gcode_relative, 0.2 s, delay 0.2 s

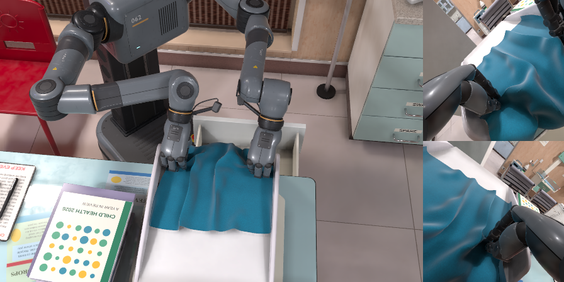R 580 -242 890, 1 0 -100, 56 -83 0, 0, tips 17 31 123, 23 46 124, 6 48 124, -13 48 121. L 718 -98 892, 1 0 -100, -58 81 0, 0, tips 15 -34 125, 24 -48 124, 6 -48 125, -13 -48 121. Camera 1233 -653 2050, -46 37 -81, 63 78 -1

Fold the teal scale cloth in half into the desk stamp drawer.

G4 P0
